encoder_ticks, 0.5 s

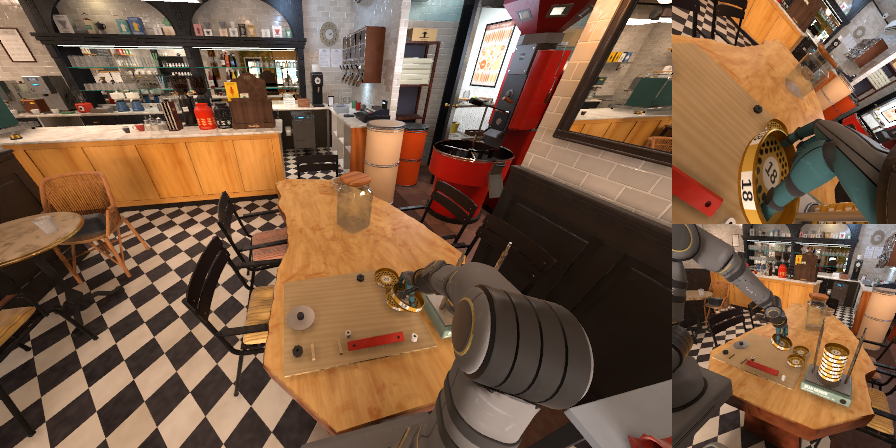R joints 54 9 25 124 38 18 -57, 446 -165 204, 0 0 -100, 99 -12 0, 51, tips 4 -7 103, 16 78 106, 5 37 62. Torso joints 556. Base. Camera 26 141 788, 81 -17 -56, -20 -98 0
2664,2146,2327,3454,2475,2250,1400,51,4,-7,103,16,78,106,5,37,62,556,0,0,2048

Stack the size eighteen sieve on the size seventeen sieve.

2802,2132,2227,3324,2474,2490,1267,80,3,-27,92,18,99,99,5,37,63,556,0,0,2048
